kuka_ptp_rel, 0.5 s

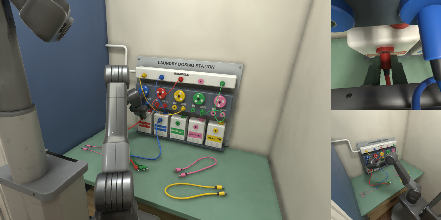R joints -29 49 66 -27 39 47, 740 242 158, 55 -2 -84, -2 -100 1, 16. Torso joints 416. Base. Camera -345 -300 663, 89 31 -35, 34 -94 4

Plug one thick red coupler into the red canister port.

PTP_REL {A1 -0.45, A2 -1.22, A3 2.29, A4 -0.77, A5 -0.66, A6 1.04}
GRIP(0.3)
SET_base({forward 0.9, left 0.1, turn_left -0.11})
